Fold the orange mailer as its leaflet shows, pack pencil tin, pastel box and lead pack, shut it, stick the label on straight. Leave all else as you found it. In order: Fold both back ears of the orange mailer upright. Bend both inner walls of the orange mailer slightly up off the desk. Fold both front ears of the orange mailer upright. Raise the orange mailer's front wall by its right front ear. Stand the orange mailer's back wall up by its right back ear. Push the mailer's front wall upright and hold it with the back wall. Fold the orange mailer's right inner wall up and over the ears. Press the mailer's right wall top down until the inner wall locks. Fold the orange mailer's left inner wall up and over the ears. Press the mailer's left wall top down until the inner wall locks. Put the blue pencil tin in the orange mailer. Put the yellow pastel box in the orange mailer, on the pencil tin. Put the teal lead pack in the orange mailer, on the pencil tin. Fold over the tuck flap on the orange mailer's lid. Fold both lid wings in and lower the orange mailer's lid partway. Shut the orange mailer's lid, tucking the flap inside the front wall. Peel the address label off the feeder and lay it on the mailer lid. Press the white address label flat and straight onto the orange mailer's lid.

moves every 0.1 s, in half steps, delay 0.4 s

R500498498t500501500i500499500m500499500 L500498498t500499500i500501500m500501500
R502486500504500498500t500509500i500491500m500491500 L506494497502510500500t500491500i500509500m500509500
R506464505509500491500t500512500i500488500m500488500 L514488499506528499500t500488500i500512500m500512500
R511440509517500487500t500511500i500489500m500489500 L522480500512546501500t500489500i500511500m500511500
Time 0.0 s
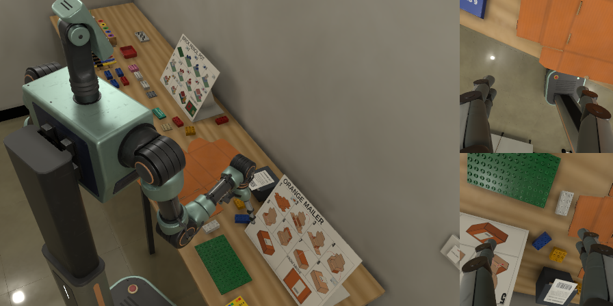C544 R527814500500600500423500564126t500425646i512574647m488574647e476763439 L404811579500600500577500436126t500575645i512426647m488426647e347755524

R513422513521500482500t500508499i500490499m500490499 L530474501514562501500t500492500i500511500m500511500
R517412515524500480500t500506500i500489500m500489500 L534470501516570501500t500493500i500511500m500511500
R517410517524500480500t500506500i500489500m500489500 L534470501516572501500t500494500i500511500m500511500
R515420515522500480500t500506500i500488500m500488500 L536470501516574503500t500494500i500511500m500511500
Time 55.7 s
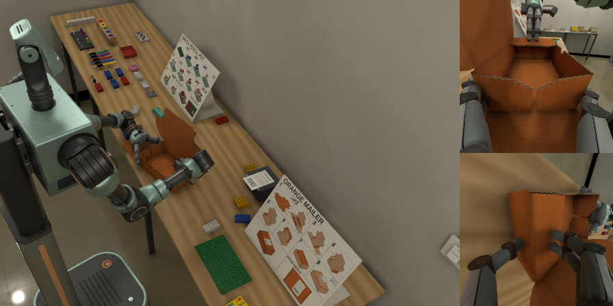C544 R469833562461580546442440555042t500471645i512531646m488530646e432790482 L432841598564524427425502434126t500578645i512411639m488414641e356785585

R510514497m500497500
R508512497t500501500m500496500
R506510496t500502499i500496499m500495499
Rt500505499i500493499m500492499
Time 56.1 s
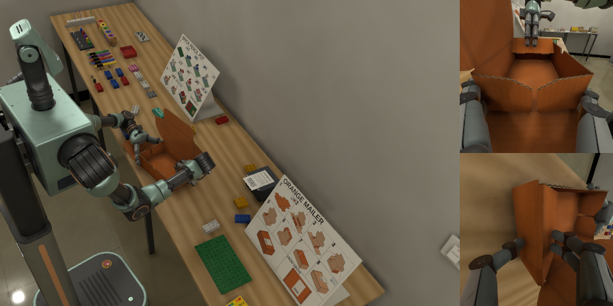C544 R471836563462580546441441555041t500472645i512531646m488529646e434789483 L432841598564524427425502434126t500578645i512411639m488414641e356785585

Rt500505499i500492499m500491499
R500498498500500500500t500505499i500492499m500491499 L500498498500500500500
R500498498t500506499i500491499m500490499
Rt500507498m500490498
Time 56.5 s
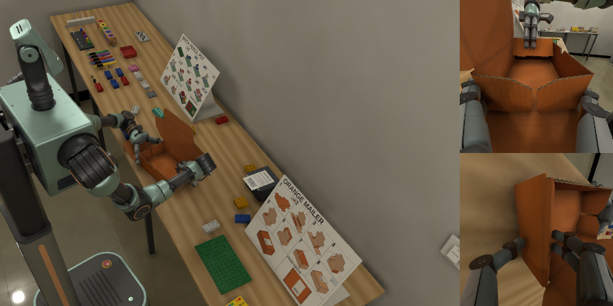C544 R472838563462580546441441555040t500474644i512531646m488530646e435789483 L432841598564524427425502434126t500578645i512411639m488414641e356785585

Rt500509498i500492499
Rt500510497i500492498m500490498
Rt500511497i500492498m500490498
Rt500511497i500491498m500489498
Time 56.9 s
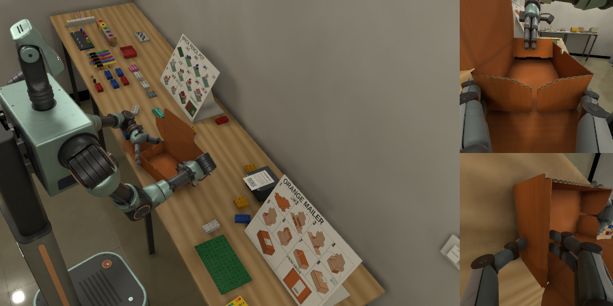C544 R472838563462580546441441555032t500477644i512526646m488525646e435789483 L433841598564524427425502434126t500578645i512411639m488414641e356785585

Rt500512497i500491498m500489497
R500498496t500512496i500490497m500488496
R501500494500500500500t500513496i500489497m500487496
R501502494t500514495i500488497m500486496
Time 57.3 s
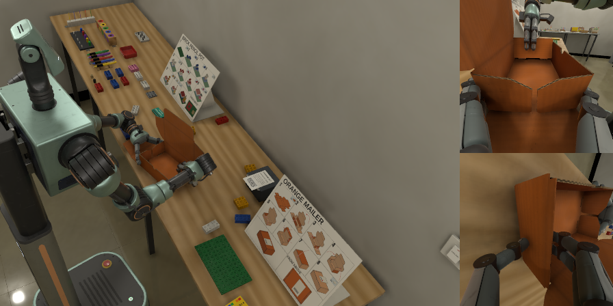C544 R472838563462581545441441555024t500480643i512522646m488521646e435789483 L433841598564524427425502434126t500578645i512411639m488414641e356785585

R502502496i500487496m500485495
R502504496t500515494i500486496m500484495
R502508496
R502512496t500516494i500485495m500482494
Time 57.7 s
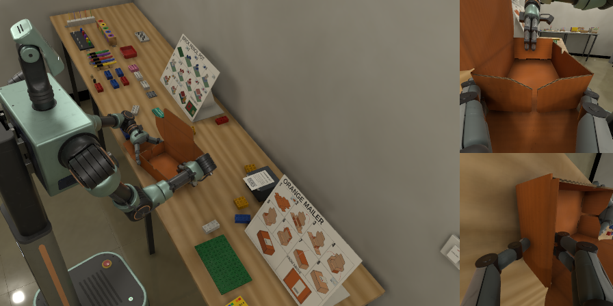C544 R472838562462581545441441555021t500482644i512521646m488520646e435789483 L433841597564524427425502434126t500578645i512411639m488414641e356785585

R502516496t500516493i500483494m500481493
R502518496
Ri500482493m500479492
R500512498
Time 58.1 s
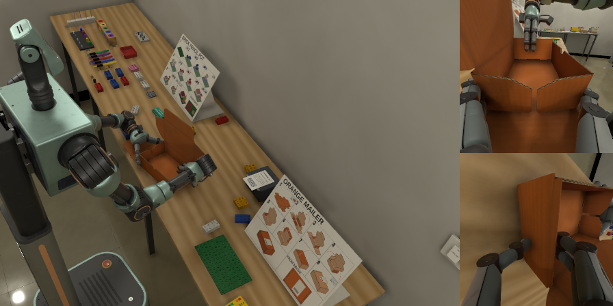C544 R472839562462581546441441555019t500484643i512521646m488520647e435789482 L433841597564524427425502434126t500578645i512411639m488414641e356785585

R500508498t500514494i500481493m500478492
R500506498
R500504498498500500500t500516493i500480493m500477491
hold
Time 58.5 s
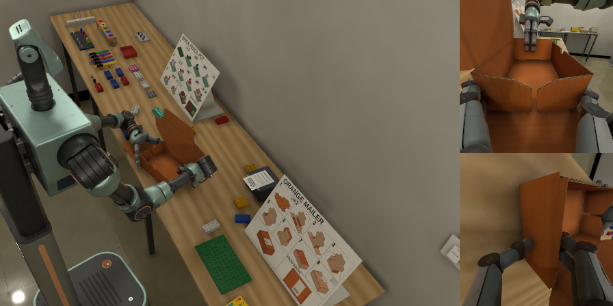C544 R473840562462580546441441555016t500487642i512521646m488520646e436789482 L433841597564524427425502434126t500578645i512411639m488414641e356785585

Rt500518492i500479492m500477490
hold
Rt500519491i500478492m500475490
Rt500518491i500479492m500477490 Lt500484507i500515509m500513507
